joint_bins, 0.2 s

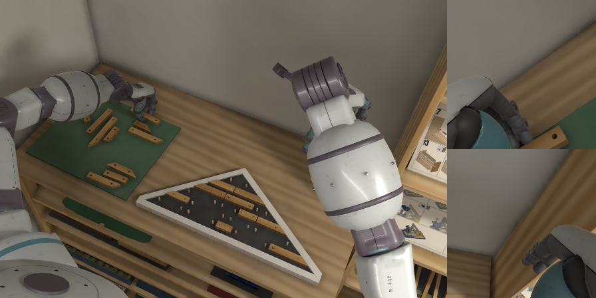R joints 108 16 -61 88 60 -107 60, 716 60 568, 0 0 -100, 100 0 0, 119, tips 21 -14 152, 30 130 154, 6 130 155. L joints 85 77 -100 68 81 -31 22, 656 802 30, 0 1 -100, -93 -38 0, 19, tips 21 -37 153, 34 -75 155, 9 -76 154. Torso joints 555. Base. Camera 54 -342 1391, 41 48 -78, 78 -62 3

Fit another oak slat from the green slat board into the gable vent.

128 128 128 129 128 128 128 255 128 128 128 128 128 128 128 128 128 130 130 130 132 126 124 129 9 128 128 128 128 128 128 128 128 128 128 128 128 128
